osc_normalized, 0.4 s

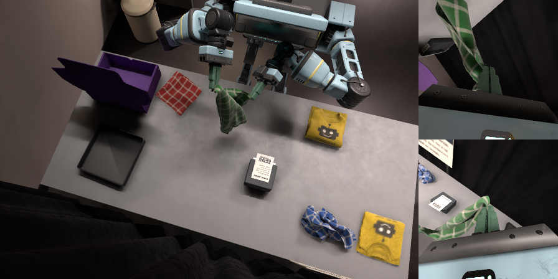R 589 -151 1252, 89 16 -44, 42 -67 61, 3. L 514 -18 1096, 92 -34 -20, 38 67 64, 2. Base. Camera 1033 4 2142, -28 -12 -95, -28 96 -4

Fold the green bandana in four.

[-0.059, -0.021, -0.107, -0.263, -0.083, 0.139, 0.89, 0.018, 0.228, 0.119, 0.311, -0.050, -0.041, 0.95, 0.000, 0.000, 0.000]
